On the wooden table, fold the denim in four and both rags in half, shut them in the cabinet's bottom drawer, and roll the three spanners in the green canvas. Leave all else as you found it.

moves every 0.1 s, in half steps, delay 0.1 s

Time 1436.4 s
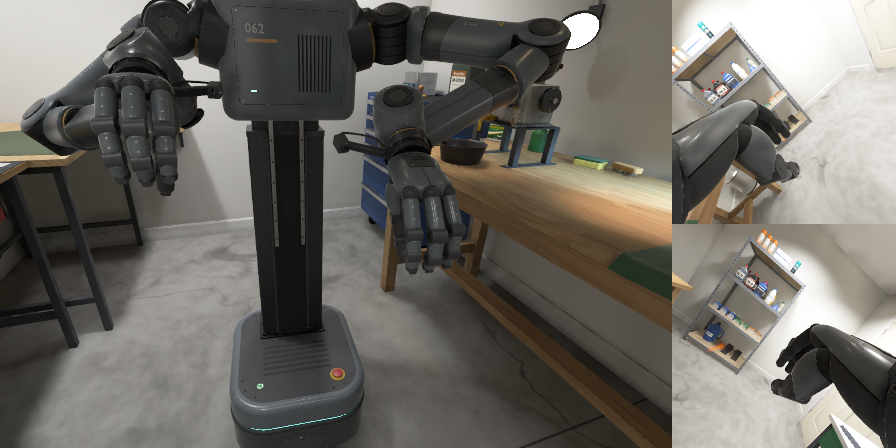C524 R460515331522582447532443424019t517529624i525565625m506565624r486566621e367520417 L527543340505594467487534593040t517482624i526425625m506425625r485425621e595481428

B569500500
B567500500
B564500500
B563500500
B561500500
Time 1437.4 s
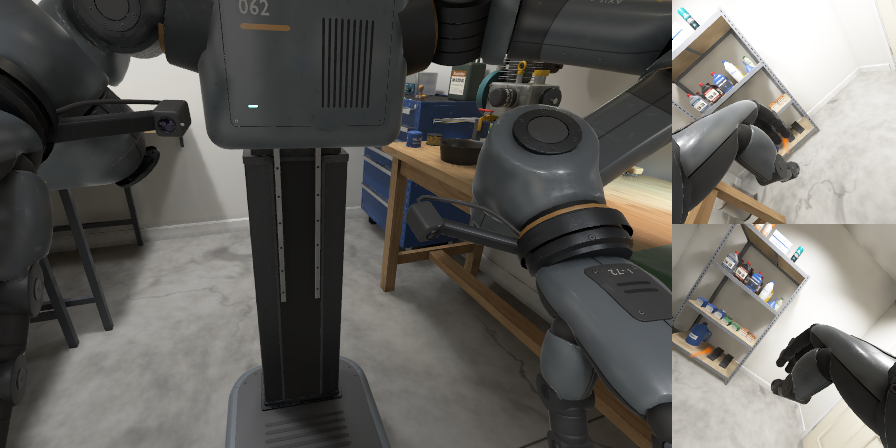C524 R475515264522582447532443424019t517529624i525565625m506565624r486566621e383520350 L542543273505594467487534593040t517482624i526425625m506425625r485425621e610481361

B545500500
B543500500
B539500500
B535500500
B533500500
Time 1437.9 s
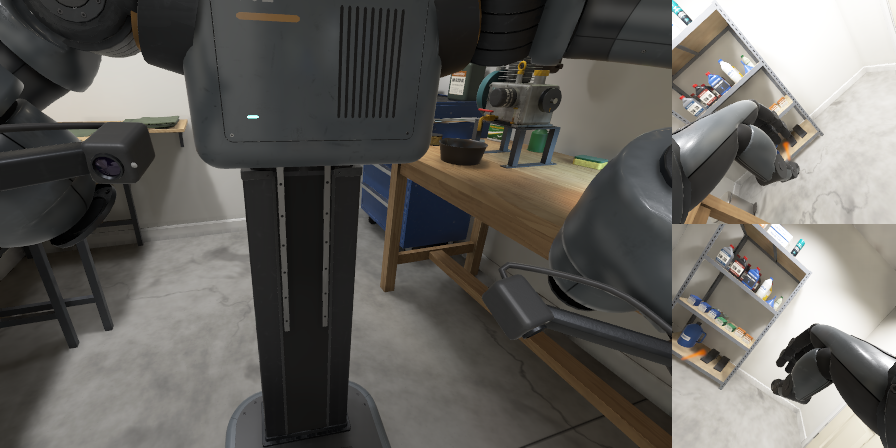C524 R480515240522582447532443424019t517529624i525565625m506565624r486566621e388520326 L547543249505594467487534593040t517482624i526425625m506425625r485425621e615481337

B530500500
B526500500
B522500500
B519500500
B516500500
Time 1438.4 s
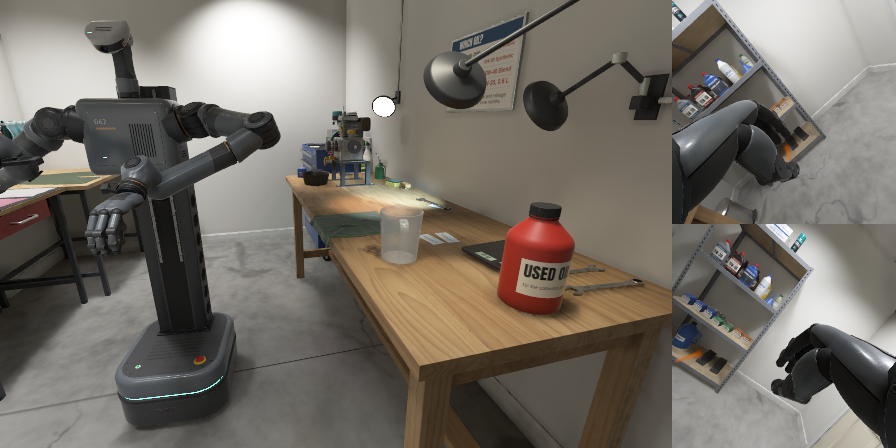C518 R305537415518582446526443422019t517529624i525565625m506565624r486566621e220542507 L373565419502594466494534594040t517482624i526425625m506425625r485425621e447503501

B512500500
B508500501
B505500501
hold
B501500504
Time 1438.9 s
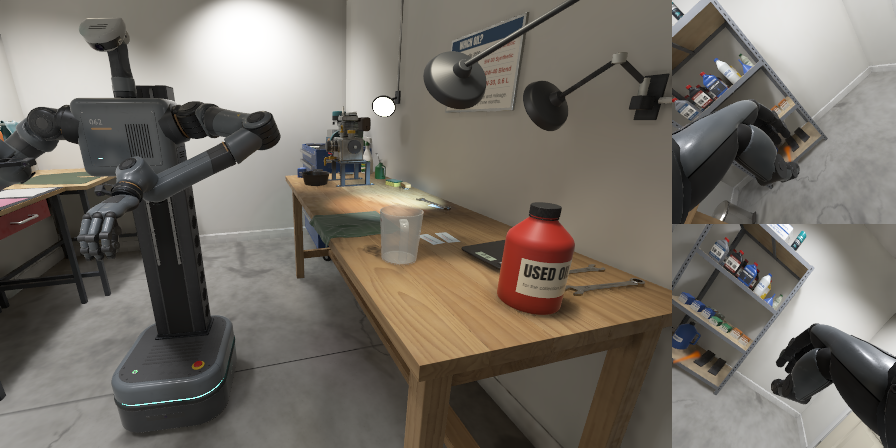C518 R306537410518582446526443422019t517529624i525565625m506565624r486566621e220542502 L374565414502594466494534594040t517482624i526425625m506425625r485425621e448503497

B502500511
B504501519
B506501526
R503500499 L503500499 B508501531
R503500499 B510501536
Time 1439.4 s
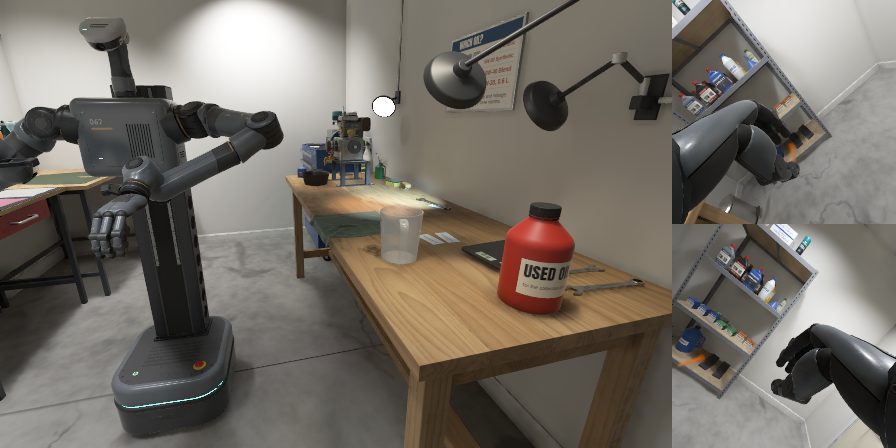C518 R315537407521582447531443424019t517529624i525565625m506565624r486566621e225542492 L382564416504594466488534593040t517482624i526425625m506425625r485425621e452503503

L502500501 B511501542
B512501548
R502500501 B514501553
R502500501500498500500 L502500501 B515501557
B516501562
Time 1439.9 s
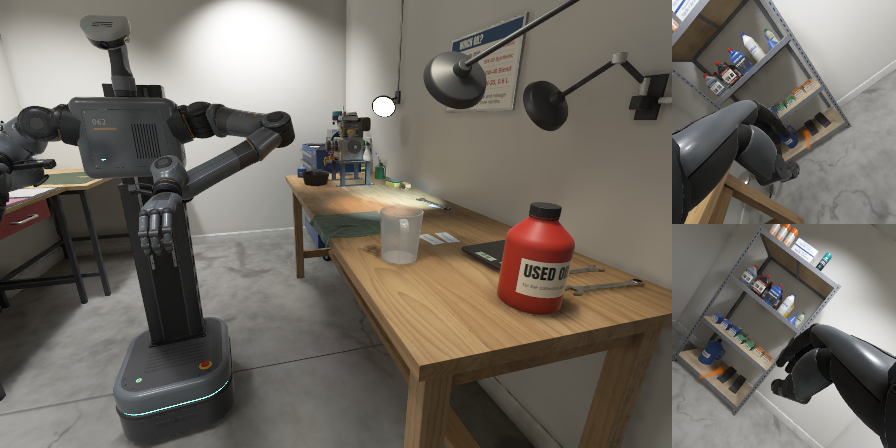C518 R342537400531582452544443431019t517529624i525565625m506565624r486566621e239542466 L407564421510594468472534590040t517482624i526425625m506425625r485425621e460503521

R502500501 B517501566
B519502570
B519502573
R503500499 L502500501 B520502575
B520502578
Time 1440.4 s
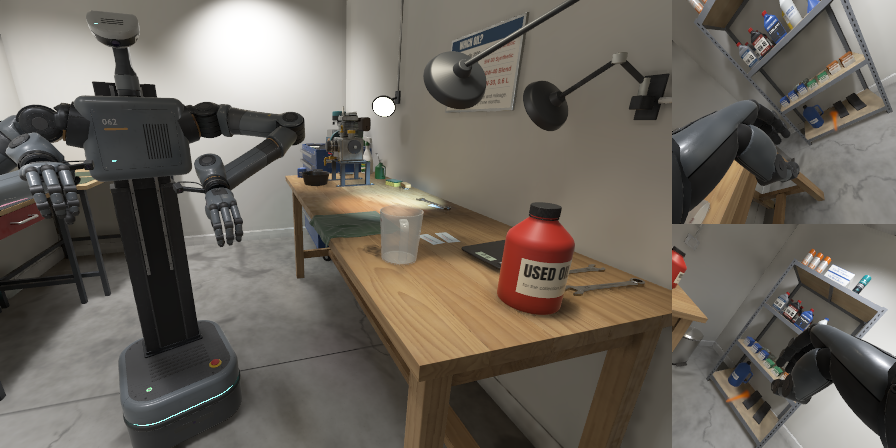C518 R379537399542582461559443444019t517529624i525565625m506565624r486566621e260542441 L437564435518594471451534580040t517482624i526425625m506425625r485425621e464503542

B521502580
B521502581
B522502583
B522502585
B521502583
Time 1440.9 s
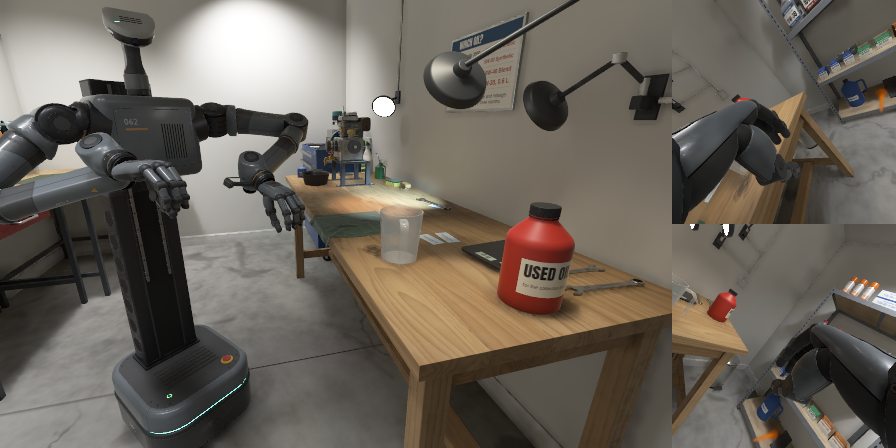C518 R426537411552582475574443465019t517529624i525565625m506565624r486566621e299542414 L470564462526594478429534562040t517482624i526425625m506425625r485425621e463503573

B521502582
B521502582
L499500502 B521502580
B520502578
B520502577
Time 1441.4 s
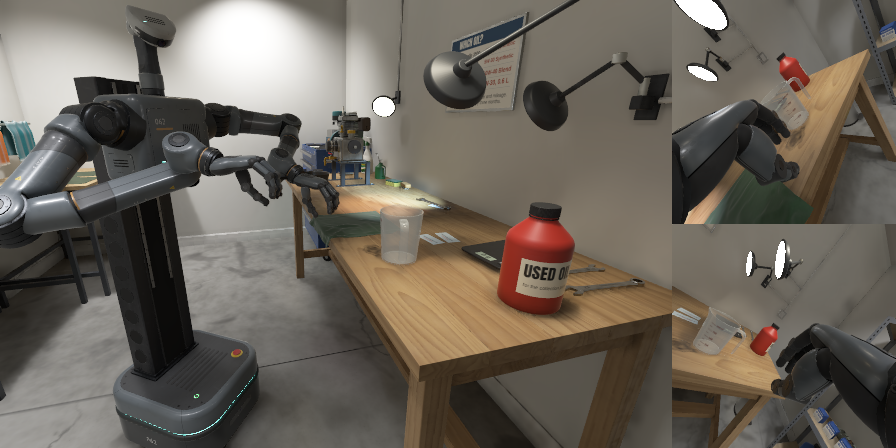C518 R467537437557582493581443489019t517529624i525565625m506565624r486566621e346542401 L493564499531594487413534536040t517482624i526425625m506425625r485425621e451503603

B519502574
B517502569
B517502566
B516502562
B515502557
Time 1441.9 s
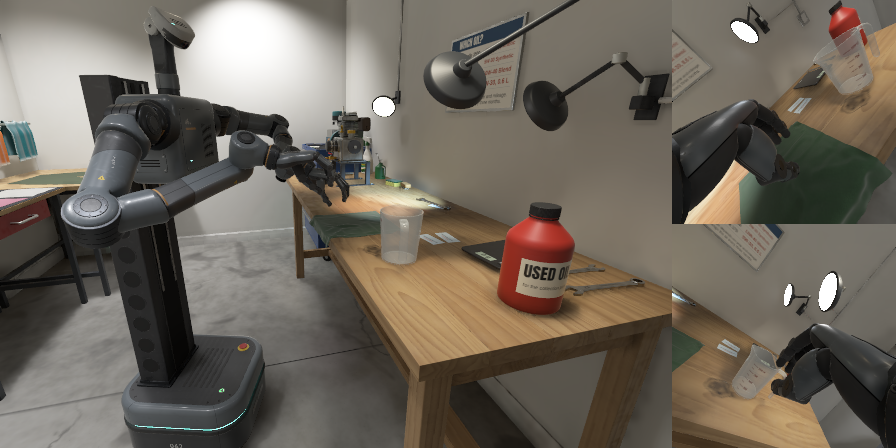C518 R495537469557582508581443512019t517529624i525565625m506565624r486566621e388542402 L502564537534594496407534511040t517482624i526425625m506425625r485425621e434503625

L501500498 B513502552
B512502547
R496498498 B510502541
B509502535
R499500497 B507502530
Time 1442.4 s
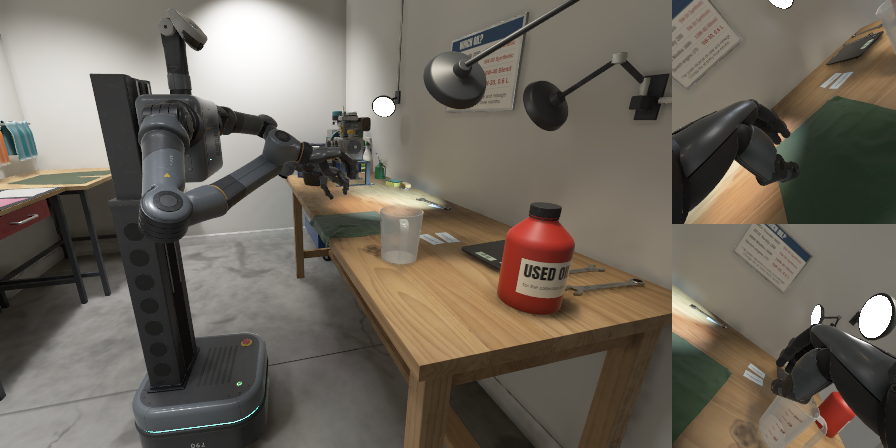C518 R509537496554582519577443528019t517529624i525565625m506565624r486566621e417541409 L503565563534594502406534493040t517482624i526425625m506425625r485425621e420503636

B506502525
B504502519
L499500497 B503502513
R499500497500502500500
L501498498 B508502502
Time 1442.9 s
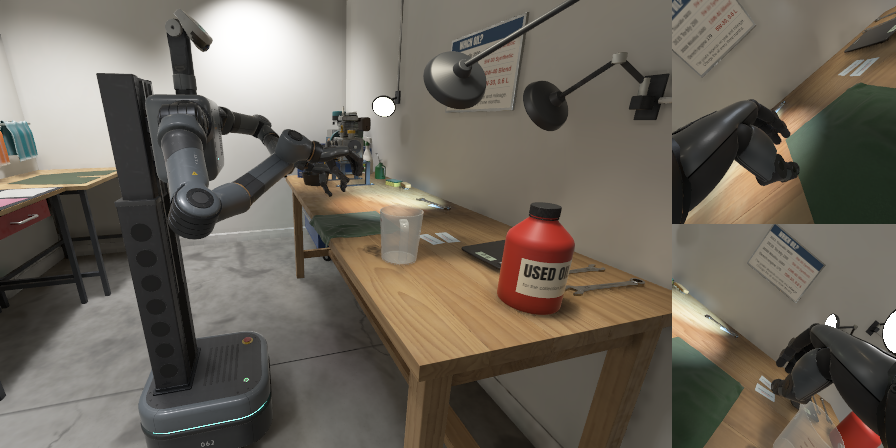C518 R513537508552582523575443534019t517529624i525565625m506565624r486566621e429542414 L502565575533594505407534485040t517482624i526425625m506425625r485425621e413503641

B522502501
B538501498
B546501489
L511508501 B546500488
B538500488
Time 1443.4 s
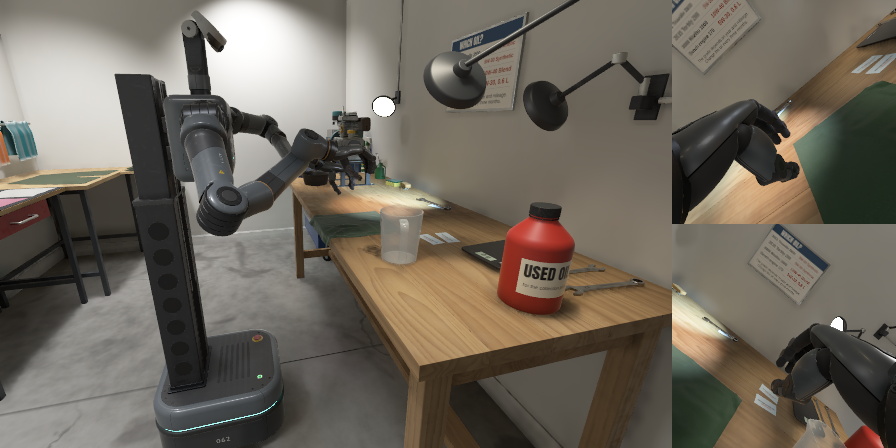C518 R526537515552582524574443535019t517529624i525565625m506565624r486566621e444542419 L514564581533594506408534483040t517482624i526425625m506425625r485425621e424503645

B522500489
hold
hold
hold
hold
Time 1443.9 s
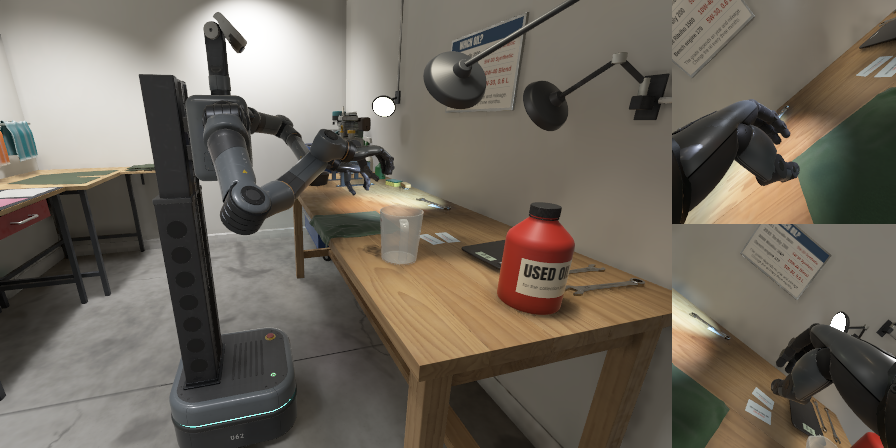C518 R537537514552582523575443533019t517529624i525565625m506565624r486566621e452542420 L526564580533594505407534485040t517482624i526425625m506425625r485425621e437503647

hold
hold
hold
R496498498
hold
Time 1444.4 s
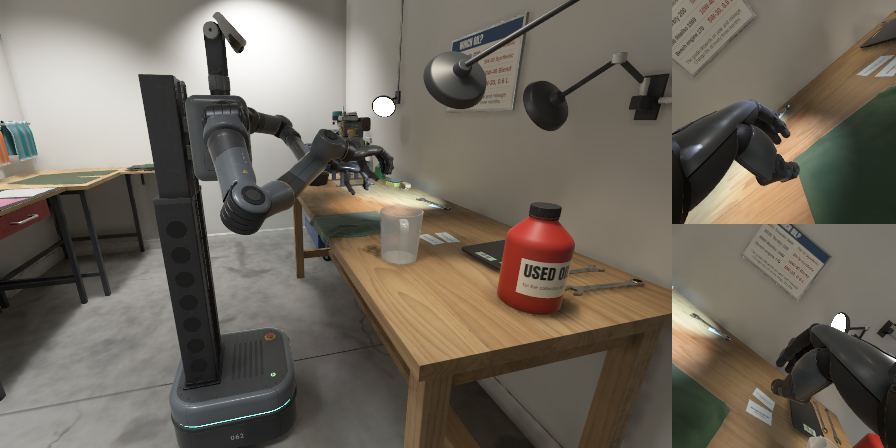C518 R537537515552582523575443534019t517529624i525565625m506565624r486566621e453542420 L526564581533594505407534485040t517482624i526425625m506425625r485425621e436503647

hold
Li500499500
Lt500506501i501492501m500507497r500504498
Lt500517501i502481501m500524480r502521488
Lt500525500i502474500m500528464r502534468
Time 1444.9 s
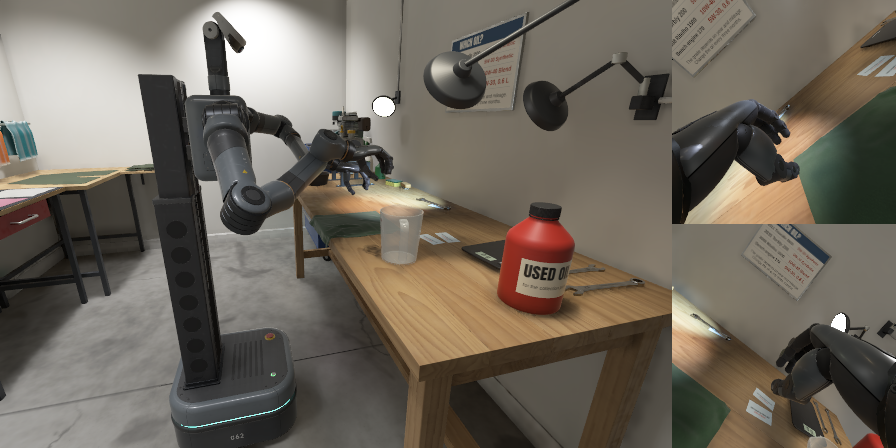C518 R537537515552582523575443534019t517529624i525565625m506565624r486566621e453542420 L526564581533594505407534485041t517483624i526423625m506426624r485425621e436503647

Lt500525498m500522458r502530453
Lt500517497i501487498m500509473r500515459
Lm500501486r500501480
Lm500501493r500501494
Lr500500497
